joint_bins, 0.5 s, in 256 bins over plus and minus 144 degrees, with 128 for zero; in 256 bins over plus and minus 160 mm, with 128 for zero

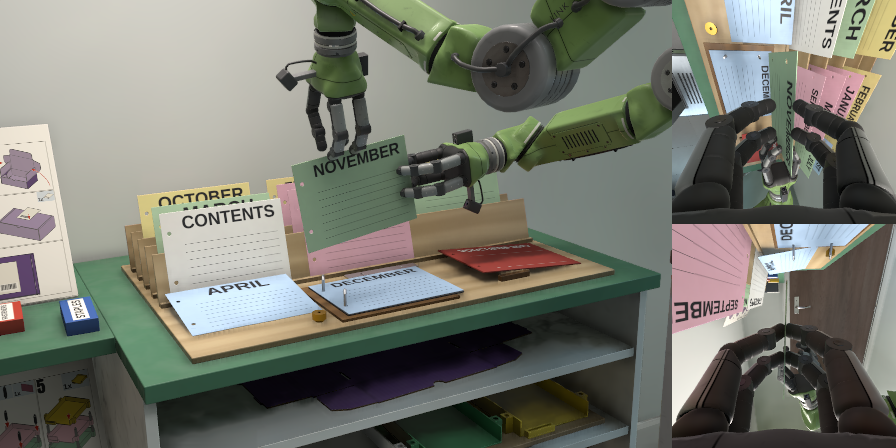R joints -16 -8 46 34 -118 86 -41, 456 159 990, 0 99 -14, -100 0 0, 0, tips 18 -3 145, 18 7 145, -18 5 146, -18 -5 146. L joints 23 -42 79 81 145 132 -65, 436 285 1063, 29 -13 -95, 96 5 29, 17, tips 19 16 146, 18 -17 146, -18 -17 146, -18 16 146. Torso joints 842. Base. Camera -649 799 1257, 88 -41 -25, -43 -90 -3

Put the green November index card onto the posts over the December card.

128 127 135 119 129 128 172 0 128 128 128 128 128 128 128 128 128 128 128 128 129 127 127 130 130 126 129 35 128 128 128 128 128 128 128 128 128 128 128 128 128 128 128 128
